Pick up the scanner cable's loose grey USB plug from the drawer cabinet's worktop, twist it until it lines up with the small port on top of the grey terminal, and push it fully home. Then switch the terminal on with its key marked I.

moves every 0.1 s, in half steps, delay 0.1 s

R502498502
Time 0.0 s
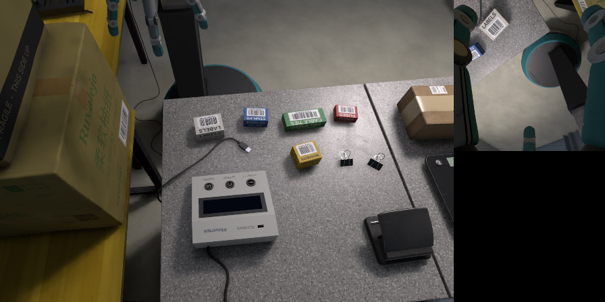C562 R469593379500600500491500600158t500410647i585472647m553573647r447573647l415472647e487479466

R502502502
R502516502e500516500
R502532504e500534502
R502544504e500544500
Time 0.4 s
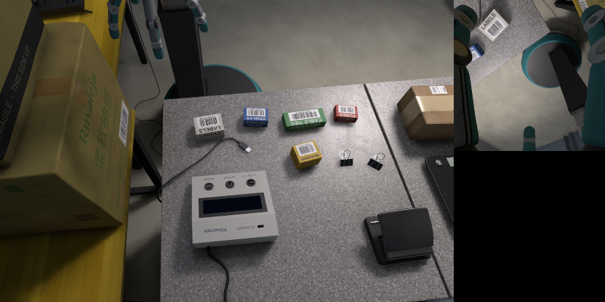C562 R469597379500600500491500600158t500410647i585472647m553573647r447573647l415472647e487483466

R502550502e500544496
R502546502e500542496
R502538502e500540500
R502536502e500540502
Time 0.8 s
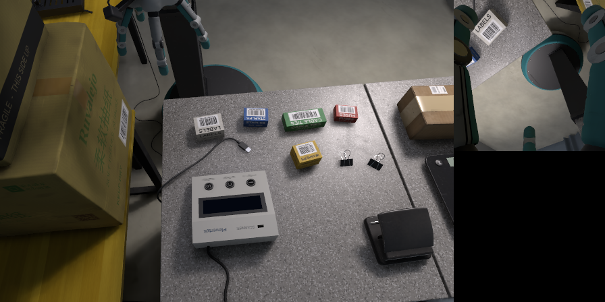C562 R469607379500600500491500600158t500410647i585472647m553573647r447573647l415472647e486493465

R502540502e500542500
R502538502e500540502
R502536502e500538502
R502526504e502536506
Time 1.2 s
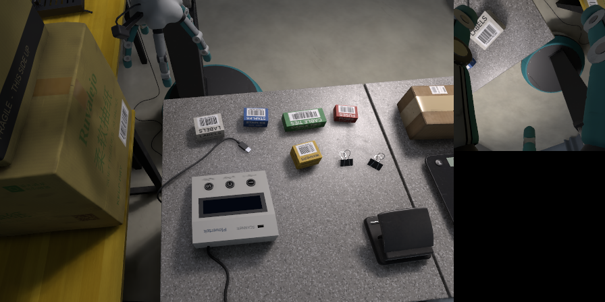C562 R469615379500600500491500600158t500410647i585472647m553573647r447573647l415472647e486499465

R502512504e502524506
hold
hold
hold
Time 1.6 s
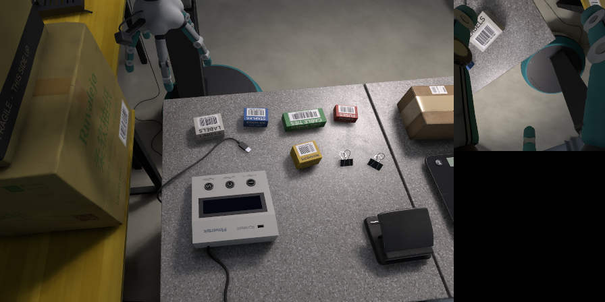C562 R469617379500600500491500600158t500410647i585472647m553573647r447573647l415472647e487504466

hold
R524508486498496498500t500501500i499500500m499499500r501499500l501500500
R548516469496490496500t500504500i496501500m497496500r503496500l504501500
R557520463496488496500t500508500i493502500m496494500r504494500l507502500
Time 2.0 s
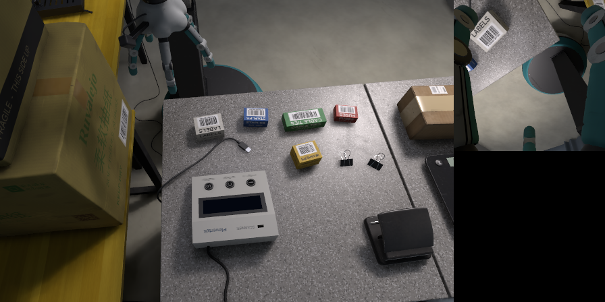C562 R474619376502600499488501599158t500412647i584473647m551571647r449571647l416473647e488506463

R553518465494490496500t500510500i491503500m495493500r505493500l509503500
R550518469494490496500t500510500i490503500m494492500r506492500l510503500
R548516471494490496500t500508500i490504500m494491500r506491500l510504500
R546518473494490494500t500506500i490504500m494491500r506491500l510504500
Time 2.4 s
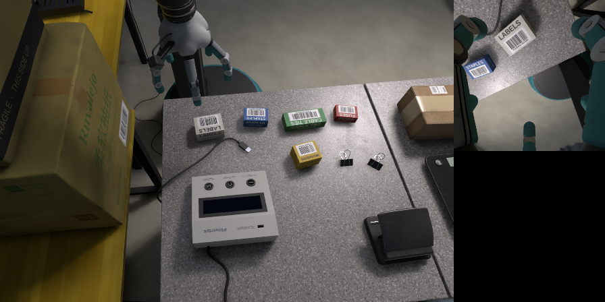C562 R483623369504600496481505598138t500423647i573476647m545562647r455562647l427476647e490508459

R544518473494488494500t500505500i490504500m494491500r506491500l510504500
R540520475494488496500t500505500i490503500m493491500r507491500l510503500
R540520475494490496500t500506500i490503500m493491500r507491500l510503500
R538518477494490496500t500508500i489503500m493491500r507491500l511503500
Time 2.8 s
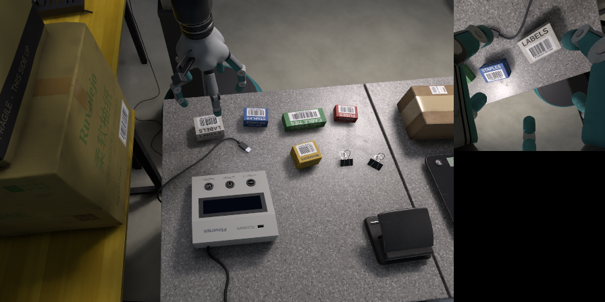C562 R494628362508599492472510595112t500431647i560481647m536550647r464550647l440481647e493513453

R536518479494490496500t500509500i489503500m494491500r506491500l511503500
R534518479494490496500t500509500i489503500m493491500r507491500l511503500
R530518480494490496500t500509500i489504500m493491500r507491500l511504500
R530520484494488496500t500508500i489504500m493491500r507491500l511504500
